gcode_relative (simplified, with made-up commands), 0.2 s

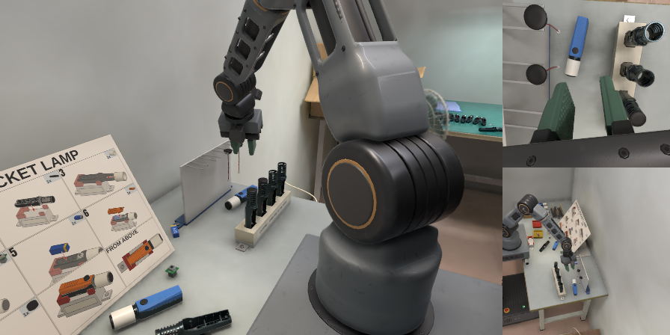R 423 -342 198, 9 -40 -91, -97 -23 0, 30. Base. Camera 47 375 490, 41 -82 -40, -90 -44 0

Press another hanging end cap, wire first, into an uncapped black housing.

G91 G1 X36.1 Y-16.7 Z3.7 A-0.3 B0.1 C0.4 S30.4
